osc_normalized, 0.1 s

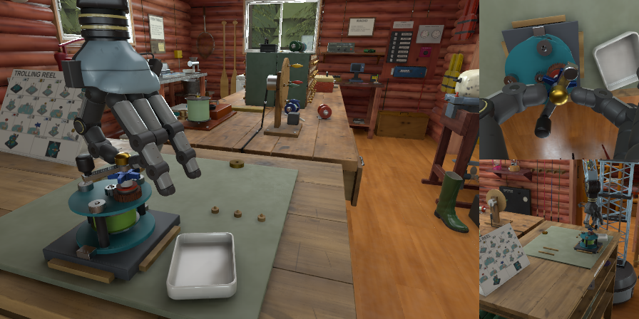R 816 19 1059, 0 0 -100, -97 22 0, 28, tips 0 -27 157, 30 105 171, 0 24 159, -30 105 171. Camera 550 377 1223, 21 -91 -35, -97 -23 1

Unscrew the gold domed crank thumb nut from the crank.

[0.000, -0.001, 0.000, 0.001, 0.000, -0.281, 0.64, 0.000, 0.000, 0.000, 0.000, 0.000, 0.000, 0.000, 0.000, 0.000, 0.000, 0.000, 0.000]
